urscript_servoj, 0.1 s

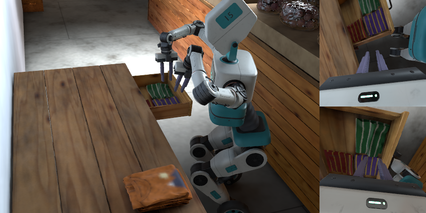R joints 114 57 -104 112 -67 87 -59, 394 -224 792, -9 15 -99, -93 -37 2, 40. L joints 128 48 -86 129 -61 83 5, 323 104 911, 22 -24 -95, -96 -20 -18, 25. Torso joints 141. Base. Camera 375 1807 1864, 2 -85 -53, -100 -6 6
servoj([1.9940, 0.9953, -1.8228, 1.9475, -1.1621, 1.5196, -1.0255]) # right
rq_move(175) # right
servoj([2.2278, 0.8410, -1.4998, 2.2568, -1.0728, 1.4450, 0.0871]) # left
rq_move(205) # left
set_torso([0.141])
set_base([0.000, 0.000, 0.0000])

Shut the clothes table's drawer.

servoj([2.0284, 1.0164, -1.7989, 1.9812, -1.1151, 1.5737, -0.9959]) # right
servoj([2.2272, 0.8413, -1.5003, 2.2569, -1.0737, 1.4447, 0.0868]) # left
set_base([0.000, 0.000, -0.0002])
